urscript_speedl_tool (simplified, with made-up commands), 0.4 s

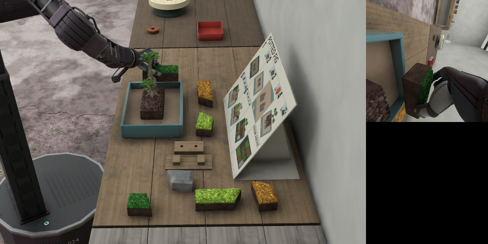R -103 841 1457, 83 56 4, -5 0 100, 31, tips 13 9 104, 14 67 105, 6 37 53, -9 36 47, -18 35 42. Base. Camera 957, -1 59 80, 100 2 0

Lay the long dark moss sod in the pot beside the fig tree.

speedl(in_tool([0.000, -0.035, 0.004, 0.06, 0.01, 0.03]), a=5)
rq_move(207)
set_thumb([0.000, 0.000, 0.000])
set_index([0.000, 0.000, 0.000])
set_middle([0.000, 0.000, 0.000])
set_ring([0.000, 0.000, 0.000])
set_little([0.000, 0.000, 0.000])
set_base([0.000, 0.000, 0.000])
